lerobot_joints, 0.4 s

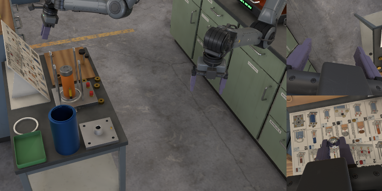R joints 13 29 107 65 24 -74 109, 13 -838 256, 16 -31 -94, 88 48 -1, 23. L joints 24 -12 -38 89 13 -115 28, 461 -55 392, 0 0 -100, 0 -100 0, 94. Torso joints 646. Base. Camera 1417 -209 1191, -74 -6 -67, -11 99 4
{"right_j1.pos": 13.1, "right_j2.pos": 29.4, "right_j3.pos": 107.2, "right_j4.pos": 65.2, "right_j5.pos": 23.7, "right_j6.pos": -74.0, "right_j7.pos": 108.6, "right_grip.pos": 25, "left_j1.pos": 23.8, "left_j2.pos": -12.2, "left_j3.pos": -38.1, "left_j4.pos": 88.5, "left_j5.pos": 12.9, "left_j6.pos": -115.1, "left_j7.pos": 27.7, "left_grip.pos": 100, "t1.pos": 645.8, "forward.pos": 0.0, "left.pos": 0.0, "turn_left.pos": 0.0}

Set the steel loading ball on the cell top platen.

{"right_j1.pos": 17.5, "right_j2.pos": 15.0, "right_j3.pos": 99.3, "right_j4.pos": 82.2, "right_j5.pos": 28.6, "right_j6.pos": -77.8, "right_j7.pos": 106.6, "right_grip.pos": 14, "left_j1.pos": 23.7, "left_j2.pos": -12.2, "left_j3.pos": -38.0, "left_j4.pos": 88.6, "left_j5.pos": 12.9, "left_j6.pos": -115.2, "left_j7.pos": 27.6, "left_grip.pos": 100, "t1.pos": 645.9, "forward.pos": -0.1, "left.pos": 0.0, "turn_left.pos": 0.0}
